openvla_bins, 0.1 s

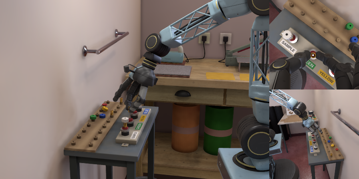R -17 69 1556, -41 91 8, -41 -26 87, 9, tips 0 -20 175, 30 95 176, 0 12 178, -30 98 175. Camera 607, 0 -96 -28

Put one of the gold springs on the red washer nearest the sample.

128 133 129 128 128 128 0 128 128 128 128 128 128 128 128 128 128 128 128
